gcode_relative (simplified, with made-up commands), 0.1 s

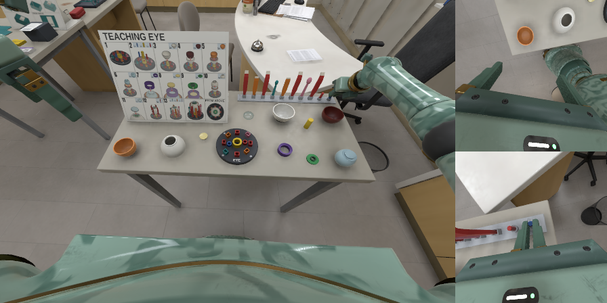R 733 -437 44, 57 -1 -82, -1 -100 0, 8. L 382 361 269, 0 0 -100, -41 -91 0, 110. Base. Camera 158 3 479, 52 2 -86, 4 -100 0

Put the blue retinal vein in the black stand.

T1 G91 G1 X-1.9 Y2.4 Z12.0 A0.0 B0.0 C0.0 S0.0
